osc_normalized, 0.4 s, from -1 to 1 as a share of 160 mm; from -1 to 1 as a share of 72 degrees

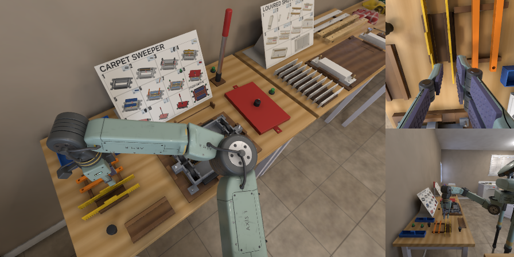R 655 261 100, 0 -1 -100, 97 26 0, 19. Base. Camera 371 85 694, 55 -17 -82, -26 -96 2

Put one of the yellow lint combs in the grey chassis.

[-0.043, 0.149, -0.122, 0.003, -0.001, 0.060, 0.68, 0.000, 0.000, 0.000]
